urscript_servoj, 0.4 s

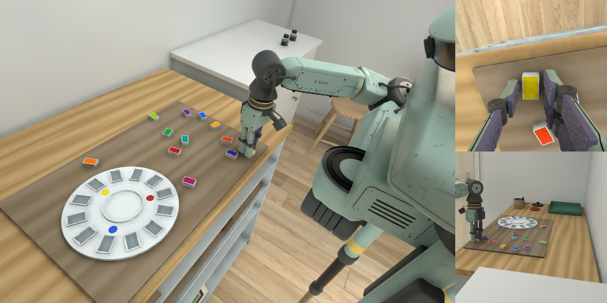R joints 98 104 -65 135 -62 97 -128, 494 -128 34, 0 0 -100, 17 99 0, 29. Torso joints 549. Base. Camera 274 431 543, 34 -66 -67, -82 -55 12
servoj([1.7053, 1.8232, -1.1289, 2.3635, -1.0784, 1.6850, -2.2294])
rq_move(193)
set_torso([0.549])
set_base([0.000, 0.000, 0.0000])

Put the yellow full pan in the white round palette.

rq_move(225)
